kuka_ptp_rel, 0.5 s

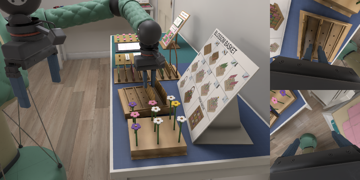R joints -21 131 29 114 126 -77 38, 645 -362 266, 0 0 -100, 0 -100 0, 110. L joints 101 30 -98 95 99 -87 1, 813 48 87, 0 0 -100, -89 -45 0, 19. Torso joints 486. Camera 985 -756 516, -24 84 -48, 96 26 -3

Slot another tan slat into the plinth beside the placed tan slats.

R: PTP_REL {A1 0.01, A2 0.06, A3 0.04, A4 -0.02, A5 0.05, A6 -0.03, A7 0.02}
L: PTP_REL {A1 2.98, A2 6.90, A3 0.66, A4 7.37, A5 1.86, A6 -2.15, A7 -0.99}
